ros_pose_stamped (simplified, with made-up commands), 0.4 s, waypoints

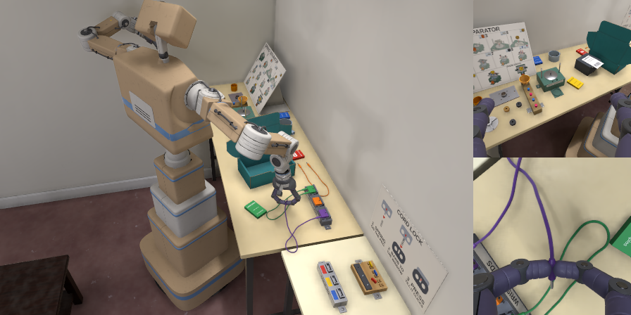R 154 -573 70, 4 -14 -99, -48 87 -15, 1, tips 0 -9 128, 0 8 129. L 285 419 396, 47 -75 -46, -82 -57 8, 126, tips 0 75 146, 0 -74 147. Base. Camera -646 -1243 1159, 49 60 -63, 76 -65 -3
right_pose: {position: {x: 0.1539, y: -0.5730, z: 0.0703}, orientation: {x: -0.246, y: 0.966, z: -0.076, w: 0.003}}
right_gripper: {position: 0.0006}
right_thumb: {thumb_x: 0.0000, thumb_y: -0.0088, thumb_z: 0.1283}
right_index: {index_x: 0.0000, index_y: 0.0084, index_z: 0.1292}
left_pose: {position: {x: 0.2847, y: 0.4193, z: 0.3956}, orientation: {x: 0.767, y: -0.379, z: 0.442, w: 0.270}}
left_gripper: {position: 0.1261}
left_thumb: {thumb_x: 0.0000, thumb_y: 0.0746, thumb_z: 0.1460}
left_index: {index_x: 0.0000, index_y: -0.0741, index_z: 0.1465}
base: {forward: 0.0000, left: 0.0000, turn_left: 0.000}

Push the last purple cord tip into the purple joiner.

right_pose: {position: {x: 0.1823, y: -0.6005, z: 0.0692}, orientation: {x: -0.034, y: 0.996, z: -0.083, w: 0.004}}
right_gripper: {position: 0.0000}
right_thumb: {thumb_x: 0.0000, thumb_y: 0.0076, thumb_z: 0.1165}
right_index: {index_x: 0.0000, index_y: -0.0185, index_z: 0.1072}
left_pose: {position: {x: 0.2848, y: 0.4192, z: 0.3956}, orientation: {x: 0.767, y: -0.379, z: 0.442, w: 0.270}}
